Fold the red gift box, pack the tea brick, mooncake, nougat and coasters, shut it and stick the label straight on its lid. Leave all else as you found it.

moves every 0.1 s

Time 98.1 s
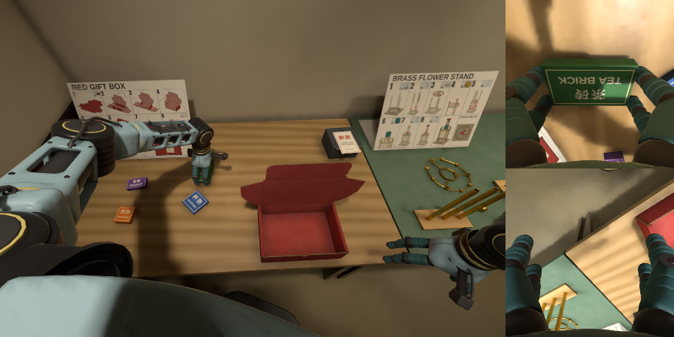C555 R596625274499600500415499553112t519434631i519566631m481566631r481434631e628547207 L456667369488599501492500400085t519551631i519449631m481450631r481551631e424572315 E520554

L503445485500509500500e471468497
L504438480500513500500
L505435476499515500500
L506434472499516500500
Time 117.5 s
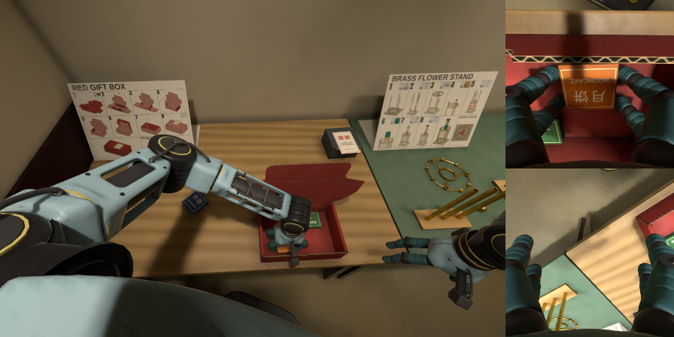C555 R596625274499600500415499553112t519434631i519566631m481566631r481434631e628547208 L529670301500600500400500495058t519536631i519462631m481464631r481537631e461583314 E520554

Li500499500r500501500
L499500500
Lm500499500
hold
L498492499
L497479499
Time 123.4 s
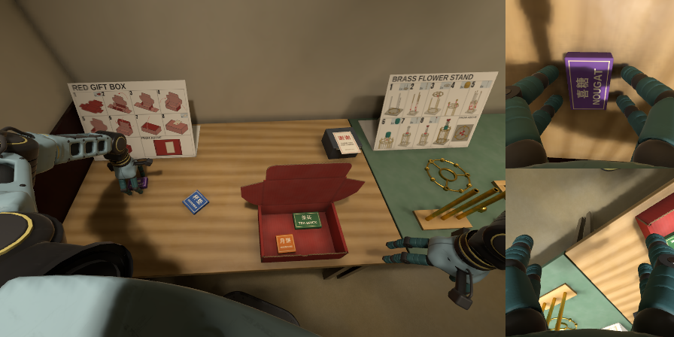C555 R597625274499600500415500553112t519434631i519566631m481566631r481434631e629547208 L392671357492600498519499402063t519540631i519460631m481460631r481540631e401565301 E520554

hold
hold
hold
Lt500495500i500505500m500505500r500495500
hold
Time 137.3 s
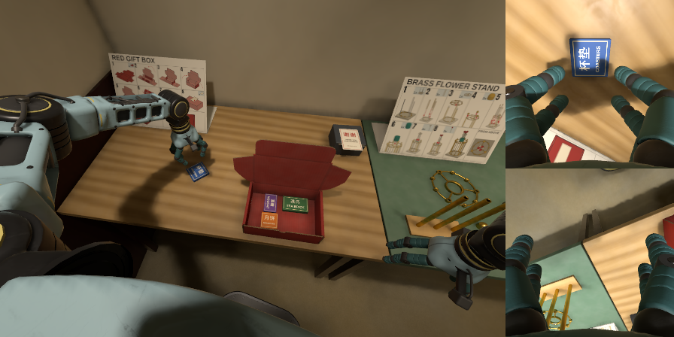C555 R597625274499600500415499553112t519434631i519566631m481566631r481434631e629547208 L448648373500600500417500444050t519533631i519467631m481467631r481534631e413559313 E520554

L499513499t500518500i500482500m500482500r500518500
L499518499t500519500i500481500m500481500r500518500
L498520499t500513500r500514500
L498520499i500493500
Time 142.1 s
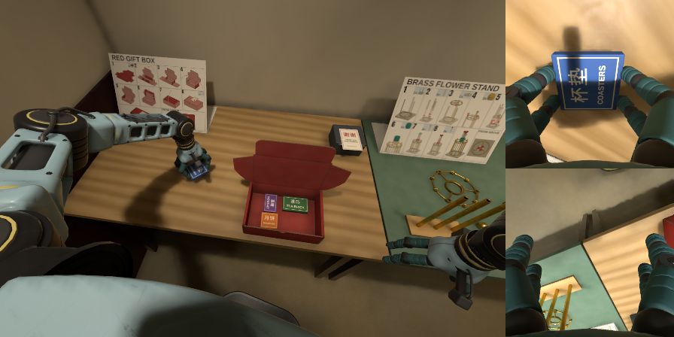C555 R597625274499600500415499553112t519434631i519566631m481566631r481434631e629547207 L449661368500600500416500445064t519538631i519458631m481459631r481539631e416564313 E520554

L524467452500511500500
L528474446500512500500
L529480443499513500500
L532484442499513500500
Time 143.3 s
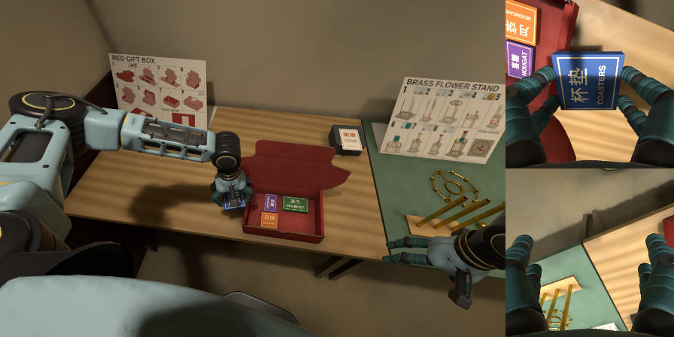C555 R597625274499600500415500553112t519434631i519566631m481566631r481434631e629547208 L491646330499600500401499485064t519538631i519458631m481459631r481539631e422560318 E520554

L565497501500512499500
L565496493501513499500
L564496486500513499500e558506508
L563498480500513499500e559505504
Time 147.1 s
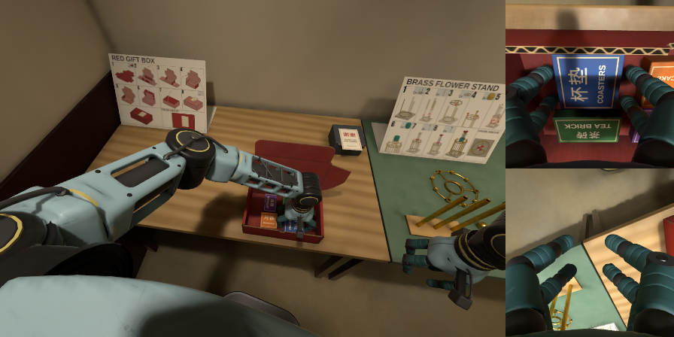C555 R596625274499600500415499553030t519476631i519523630m481523630r481477630e628547208 L538670318500600500401500514074t519545631i519455631m481455631r481544631e471578314 E520554

R483505512500497500500t500498501i500502501m500503501r500498501
R467510524500493500500 L499497500
R455513533500491500500t500496501 L498486500
R450515537500490500500 L495472501
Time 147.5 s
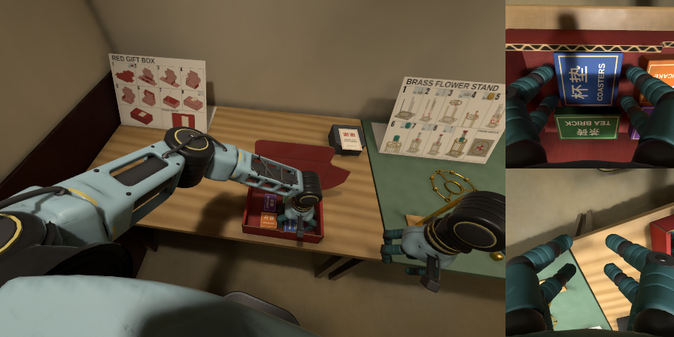C555 R588628280500600500412500547033t519475631i519524631m481524631r481476631e628546221 L538669319500600500401500514074t519545631i519455631m481455631r481544631e470578314 E520554

R448515538501490500500m500501500e483498573 L490457501
R448515537501490500500i500501500 L482449501
R447515537501490500500 L471446501
R448515537501490500500 L459450502
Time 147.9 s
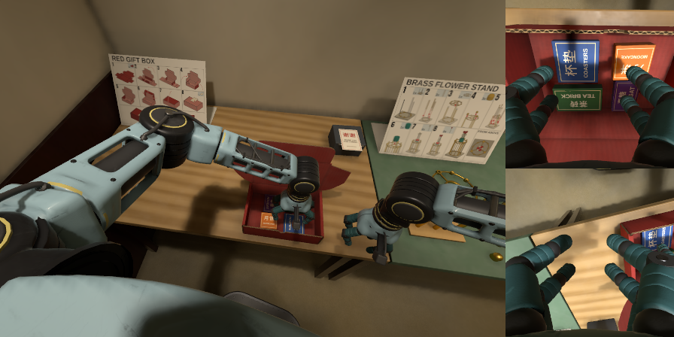C555 R570635294500600499407501536035t519474631i519525631m481525631r481475631e622547245 L532652319501600501401501514074t519545631i519455631m481455631r481544631e462570320 E520554

R448515538501490500500 L448458503
R448515538501490501500e460512552 L440466504
R448516537501490501500 L435473504499500501500e438477502
R449517537501490500500 L433478504
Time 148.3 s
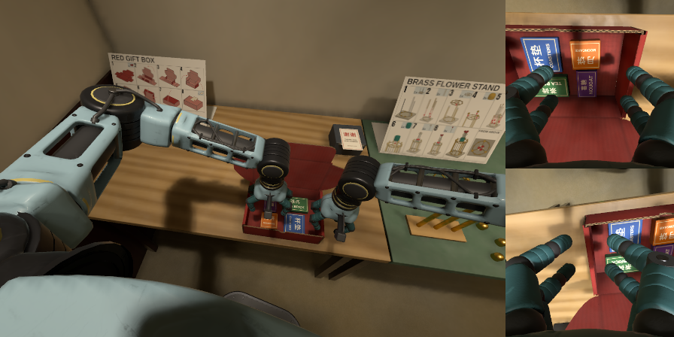C555 R553639307500600499403501525035t519474631i519526631m481525631r481475631e609550263 L512640320501600501401501514074t519545631i519455631m481455631r481544631e442561323 E520554

R454525533501490500500 L432480504
R460534528501490500500 L432481503
R471541520 L432481503
R481544514 L433481503
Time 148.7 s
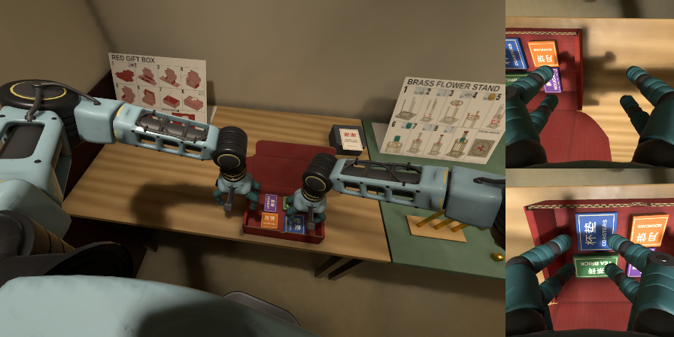C555 R542649316501600498401501516035t519474631i519526631m481525631r481475631e594559274 L493635322501600500401501514074t519545631i519455631m481455631r481544631e420555317 E520554

R490541507 L433481504
R496537503 L433481503
R500531501 L433480504
R500525500 L437482503
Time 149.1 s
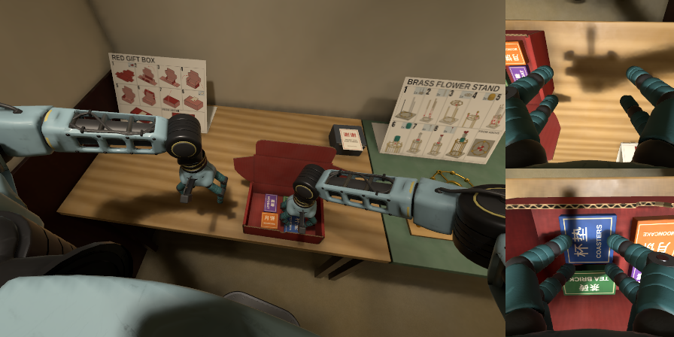C555 R539663318501600499401501515035t519474631i519526631m481525631r481475631e588567275 L468627324501600500401501514074t519545631i519455631m481455631r481544631e400551303 E520554

R501516499 L455487502
hold
R501503499
hold
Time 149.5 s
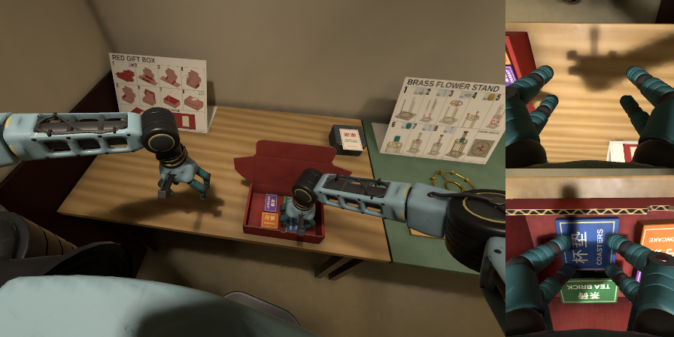C555 R539667318501600499401501515035t519474631i519526631m481525631r481475631e587570275 L459625324501600500401501514074t519545631i519455631m481455631r481544631e392550293 E520554

L500499499
hold
L501500502499497499500t500487500i500512500m500512500r500488500
L505503510497490498500
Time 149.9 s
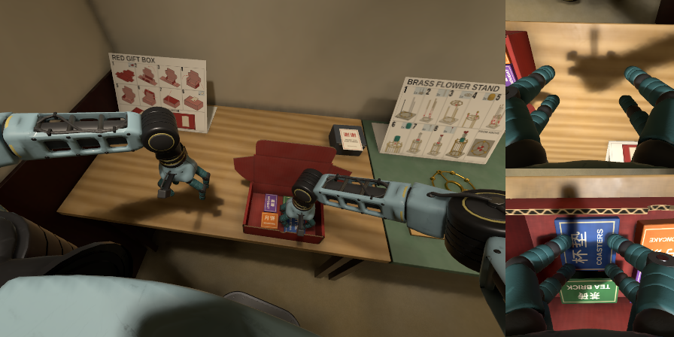C555 R539667318501600500401501515035t519474631i519526631m481525631r481475631e586570275 L459625325501600500401501514071t519543631i519456631m481456631r481543631e392550293 E520554

L508505516495483496500t500488500i500512500m500512500r500488500
L510506520494480495500i500510500m500510500r500494500
R501501499 L510505521494479495500t500495500i500505500m500505500r500495500
R501503499 L510505521494478495500t500496500i500505500m500505500r500495500e511498515
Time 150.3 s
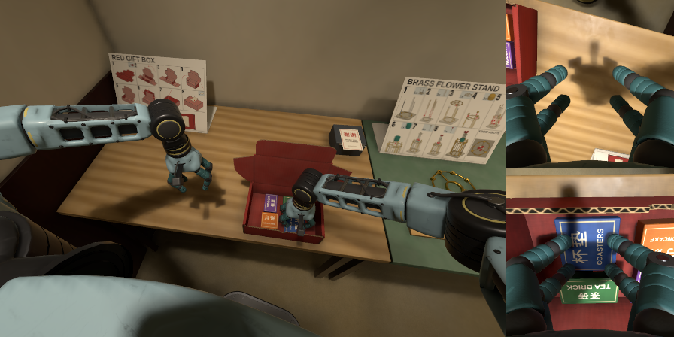C555 R539667318501600500401501515035t519474631i519526631m481525631r481475631e586570275 L463627332507600493401506490045t519530631i519470631m481470631r481531631e395550297 E520554

R501505499 L509505521494478495500i500504499m500504499r500494499
R501506499 L509505521495478495500i500502500m500502500r500497500
R500506499 L508505522495478495500t500496499i500505499m500506499r500495499
L507505522495478495500t500499500i500500501m500501500r500500501
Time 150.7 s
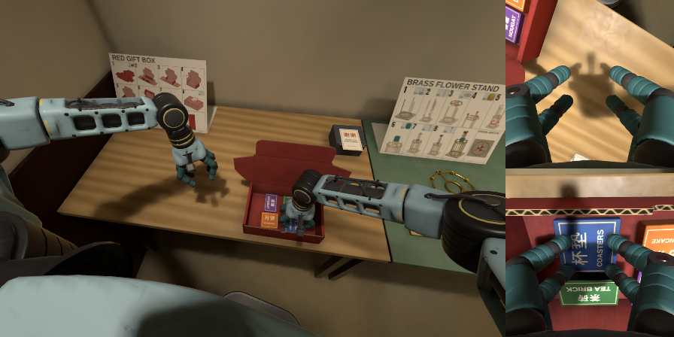C555 R539668319500600500401500515035t519474631i519525631m481525631r481475631e586571275 L465629339515598489407510464038t519527631i519473631m481474631r481526631e399550302 E520554

L507505523494478495500r500501500
L507505523494478495500i500499500m500498500
L508506522494478495500r500501500
L510506521494478495500
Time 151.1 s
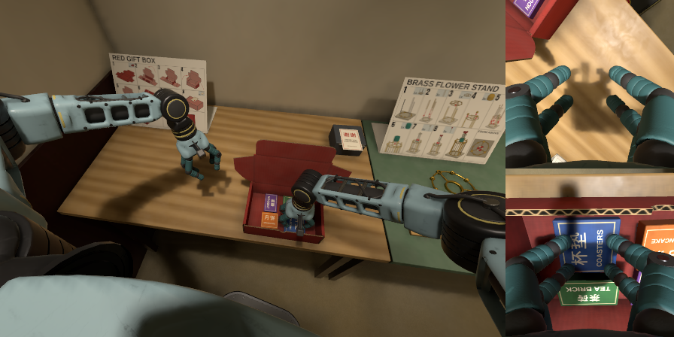C555 R539668319501600500401501515035t519474631i519525631m481525631r481474631e586571275 L468631347524596486420511441039t519527631i519473631m481473631r481528631e402552305 E520554

Rm500501501 L511507520494479495500
Rt500501500m500502501 L511507520495479495500
L511508519495478495500
Ri500501501 L512508519495478495500
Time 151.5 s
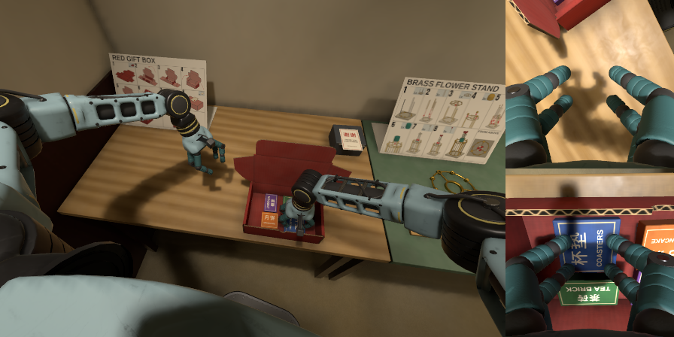C555 R539668319500600500401500515035t519474631i519525631m481525631r481474631e586571275 L472634354533594487438510422039t519527631i519473631m481472631r481528631e406554308 E520554

L512508519494478495500
L512508519494478495500
Ri500502501 L512508519494478495500
Rm500503501 L512508518494478495500e512505508
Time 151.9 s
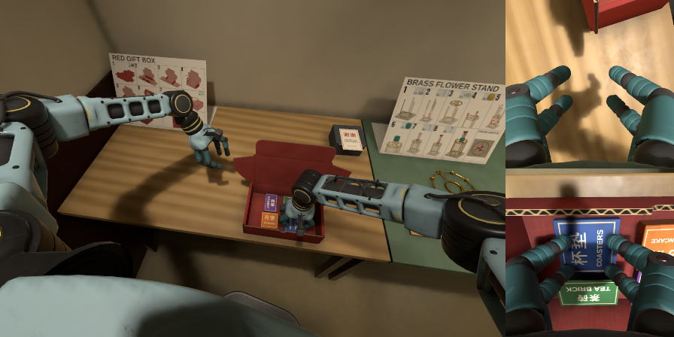C555 R539668319500600500401500515034t519475631i519525631m481525631r481474631e586571275 L476637361541590489461507408039t519527631i519473631m481472631r481528631e409557311 E520554

R501505498500500500500 L513508518495478495500
L513509518495478495500
L516512514495482493500
L522515506496489489500
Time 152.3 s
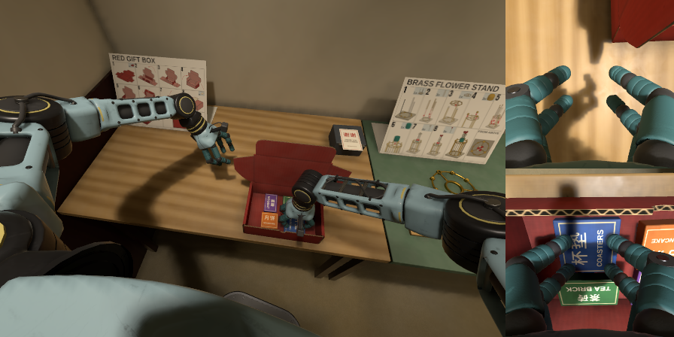C555 R539668319500600500401500515034t519475631i519525631m481525631r481475631e586571275 L481640366549587494483502401039t519527631i519473631m481472631r481528631e413559313 E520554

Rm500503501 L525517496497495486500
L523516486498499485500
Ri500502501 L518512477498500486500
L511507471499500487500
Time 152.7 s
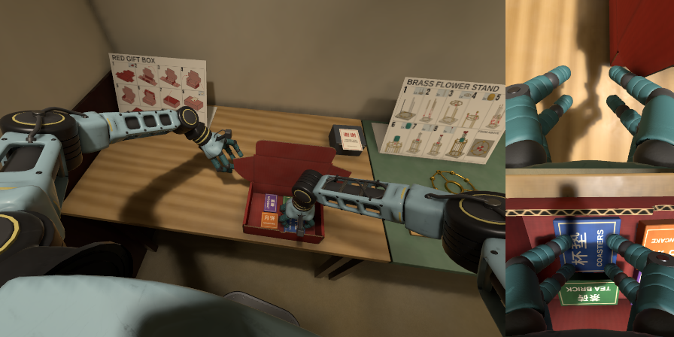C555 R539668319500600500401500515034t519475631i519525631m481525631r481475631e586571275 L488645362563577492486501401038t519527631i519473631m481472631r481528631e415565312 E520554

Rt500500501 L507501467499500487500
Rm500504501 L508497466498501486500t500501500
L512494468498501485500
L517492471497501484500
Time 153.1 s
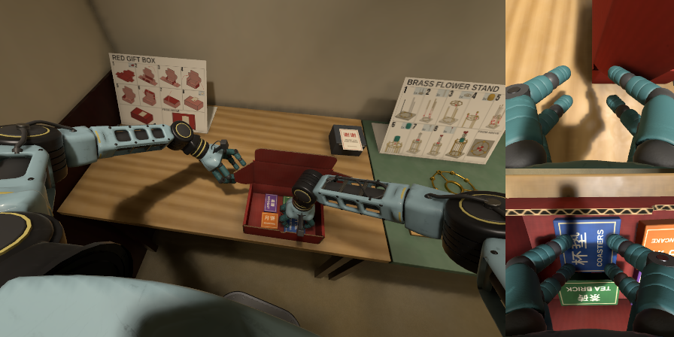C555 R539668319500600500401500515034t519475631i519525631m481525631r481475631e586571275 L491645352573568491486502401037t519526631i519473631m481472631r481528631e409568307 E520554

L521489476497500484500
Rt500499500i500503500 L525487481498500485500t500504501
L527484488498500487500t500505501
L526482494499501491500t500506501e504509499
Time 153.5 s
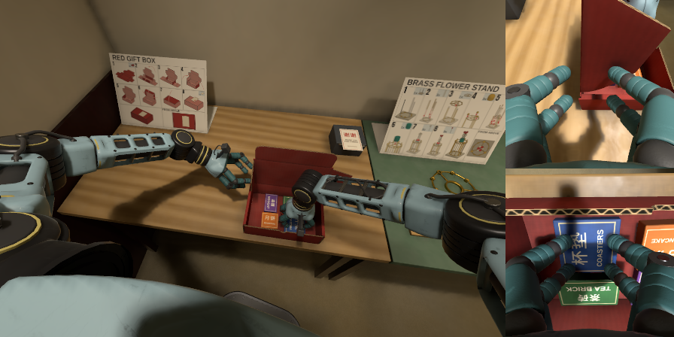C555 R539668319500600500401500515035t519475631i519526631m481525631r481475631e586571275 L499640346584553489486502401038t518527631i519473631m481472631r481528631e407571305 E520554

L524479500e506507502
L521478504500500497500
L516481506
Ri500501501m500504501 L510488504t501500500
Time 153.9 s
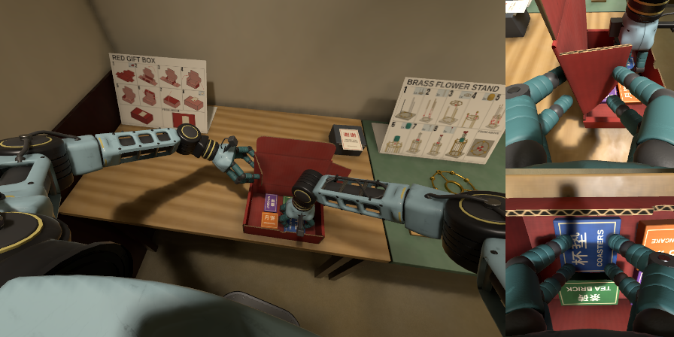C555 R539668319500600500401500515035t519475631i519526631m481525631r481475631e586571275 L505633347586550488486502401042t518531631i519473631m481472631r481528631e409572305 E520554

Lt501499500
Lt501498500
Rt500498500 Lt500499500i500501500m500501500r500498500
Rm500505501 Lt500495499i500506499m500506499r500493499
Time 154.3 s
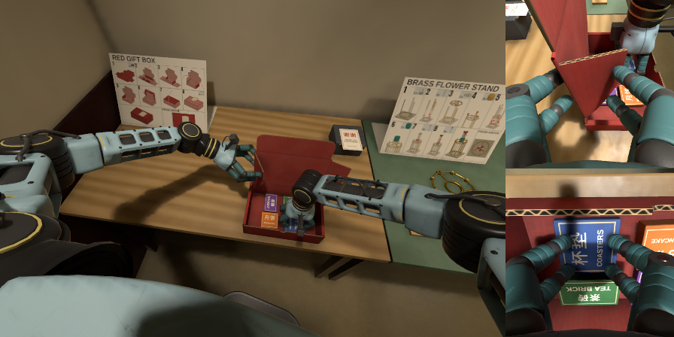C555 R539668319500600500401500515035t519475631i519526631m481525631r481475631e586571275 L506632347586549489486502401042t519531631i519473631m481472631r481527631e409572306 E520554

Ri500501501 Lt500494499i500509499m500509499r500491498
L503500500499500495500t500493499r500491498
Ri500500501 L505500500498500490500t500494499i500508499m500507499
L507500500498500486500t500493499i500508498m500506499r500494499e507523492
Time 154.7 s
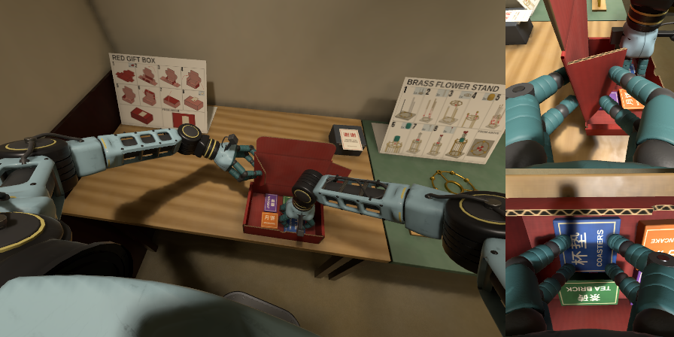C555 R539668319500600500401500515036t519474631i519526631m481526631r481474631e586571275 L507632347589543488485502401032t519526631i519479630m481480630r481518629e410574305 E520554

L507499499498500484500t500492499i500509498m500507498r500493499e508527490
Rt500501500m500504501 L507499499498500484500t500492498i500510497m500508498r500493498e511529489
L507499499498500484500t500491498i500511497m500509497r500492498e513529489
L507499499497500483500t500491498i500511497m500510497r500492497e516530489
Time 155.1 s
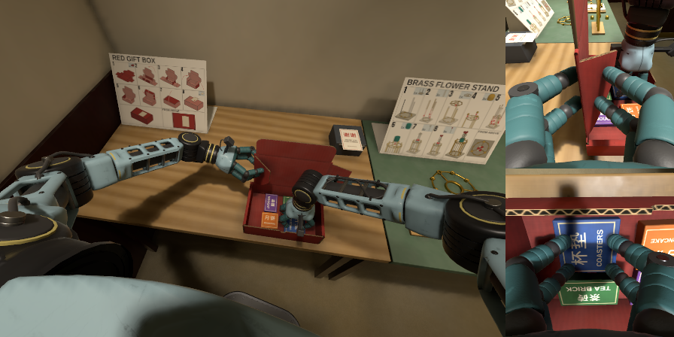C555 R539668319500600500401500515036t519474631i519526631m481526631r481474631e586571275 L509632347595529487485502401020t518520630i519484629m481485629r481513628e413583302 E520554

Rm500503501 L507499499497500484500t500492498i500510497m500510497r500491497e517528489
L506499499498500488500t500494499i500510497m500510497r500489496
R501503498 Lt500495499i500510497m500509497
R501488498r500501500e502490503 Lt500496499i500509497m500509497r500490497
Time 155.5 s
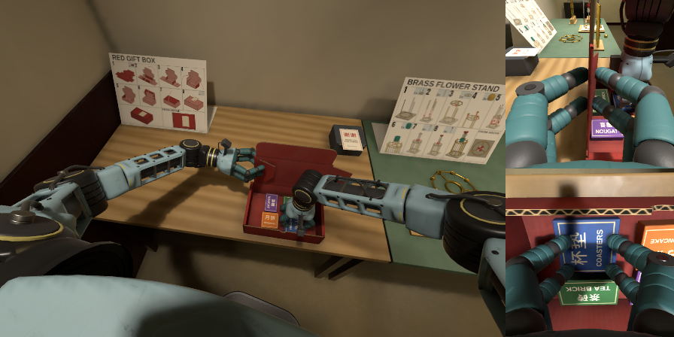C555 R539668318500600500401500515035t519474631i519526631m481526631r481474631e586571275 L510632347598514486485502401004t519512628i519492628m481492627r481509627e417590299 E520554

R501471498500499500500i500501500 L503499498t500496498i500509496m500509496r500490496
R503455499500497500500i500500499m500501500 Lt500496498i500509495m500510496r500488495
R505449498500493500500m500498499 Lt500495498i500511494m500511495r500487494
R510453499501487500500m500497499 Lt500495498m500513494r500486493
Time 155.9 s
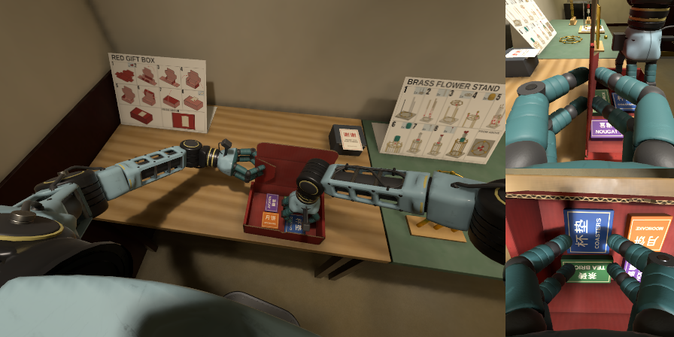C555 R540654318500600500401500510035t519474631i519526631m481528632r481475631e591563275 L510632347598514486485502401002t519511628i519493628m481492627r481509628e417590298 E520554

R513461500501483501500 Li500512494
R512475500501486501500 Lr500486493
R507487500
Lt500494497i500513492m500514492r500484491
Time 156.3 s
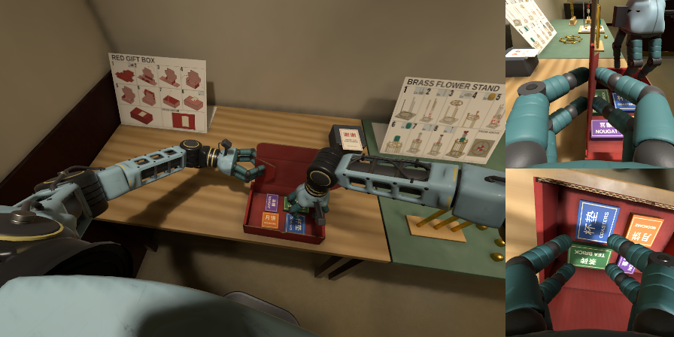C555 R543646319499600502400499496035t519474631i519526631m481526631r481475631e596558273 L510632347598514486485502401002t519511628i519493628m481492627r481509628e417590298 E520554

Lt500492496i500516490m500517490r500481489
Lt500491495i500518489m500519489r500480488
Lt500490496m500520489r500479488
Li500519488m500521488r500478487
Lt500492497i500517490m500518490r500480489
R501500499 L501499498t500496499i500511494m500512494r500486493
Lt500496498
Lt500494498i500513493m500514493r500484492
Lt500492496i500516490m500517490r500481489
Lt500490495i500519488m500520488r500478487
Lt500495498i500511494m500513494r500485493
hold
R504495499501495500500
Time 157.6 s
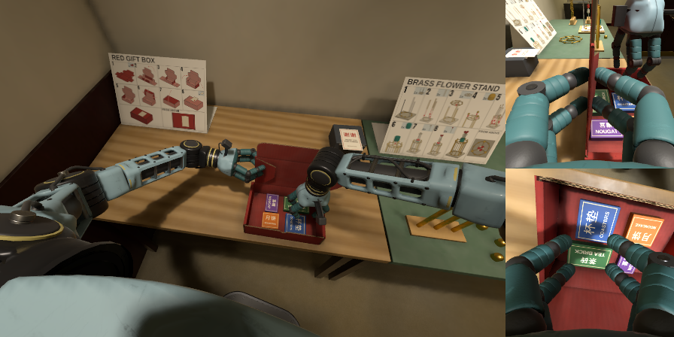C555 R543646319499600501400499496035t519474631i519526631m481526631r481475631e596557273 L510632347598514486485502401002t518511628i519493627m481492627r481509628e417590298 E520554

R510488499501488500500e507491497 Lm500513493r500485492
R515481500502481501500e513484494
R518478500502477501500e516484491
R519477501502476501500e517486489 Lt500496498
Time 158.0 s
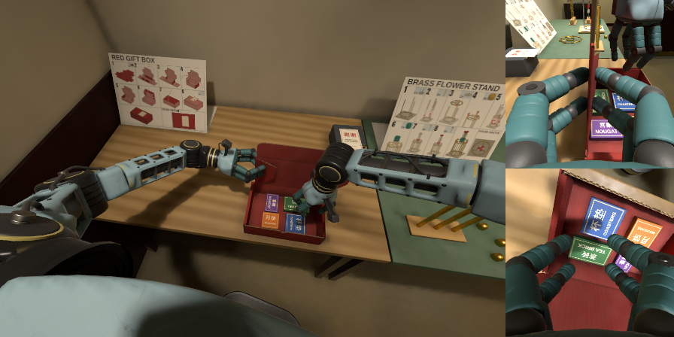C555 R547641319498600503403499478035t519474631i519526631m481526631r481475631e600553271 L510632347598514486485502401002t518511628i519493627m481492627r481508628e417590298 E520554

R519476501502476501500e516487489
R519476501502476501500
R518476500502476501500 L501499499t500494498i500513493m500515492r500484491
R518476500502476501500 Lt500495498i500511494m500513493r500485492
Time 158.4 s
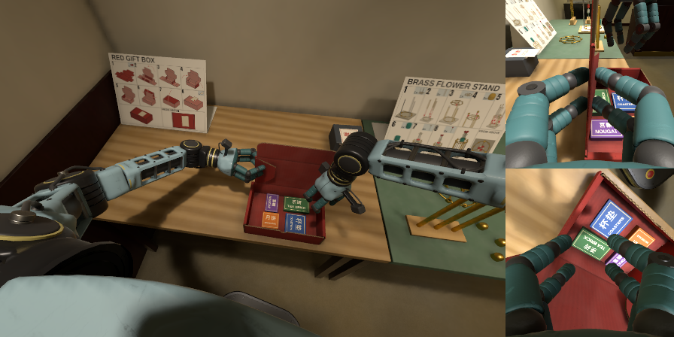C555 R553633320495600504413498451035t519474631i519526631m481526631r481475631e606549267 L510631347598514486485502401002t518511628i519493627m481492627r481509628e417590298 E520554

R519476501502476501500
R519476501502476501500
R519476501502476501500
R518476501502475501500
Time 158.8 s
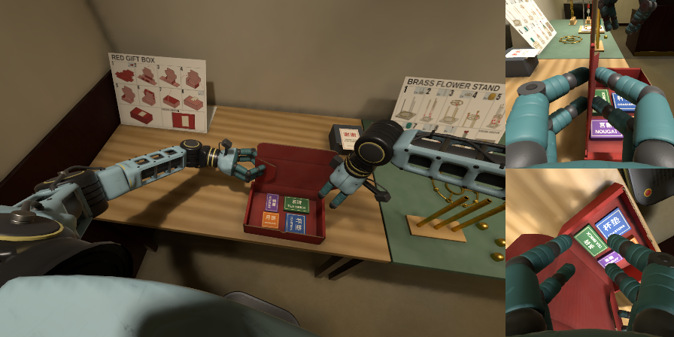C555 R559625321493600505430499429035t519474631i519526631m481526631r481475631e611546262 L510631347598514486485502401002t518511628i519493627m481492627r481508628e417590298 E520554

R518477502502475501500
R518477506502476501500e505492494
R517478510502476501500e503493496
R516480517502476502500e498494502
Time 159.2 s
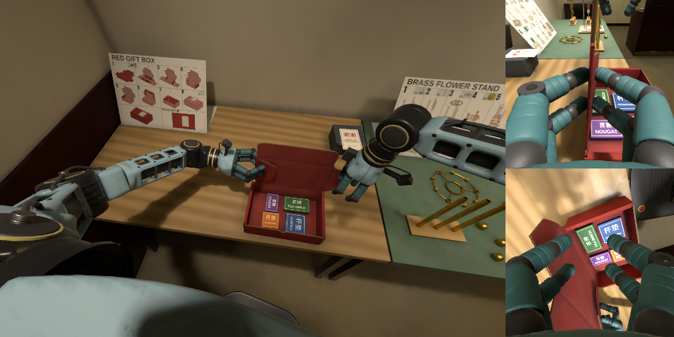C555 R565617323490599505453500412035t519474631i519526631m481526631r481475631e613543259 L510632347598514486485502401002t518511628i519493627m481492627r481508628e417590298 E520554

R514483526502476501500
R512489534502477501500
R509499539502480501500 Lt500496499
R506512533502485501500
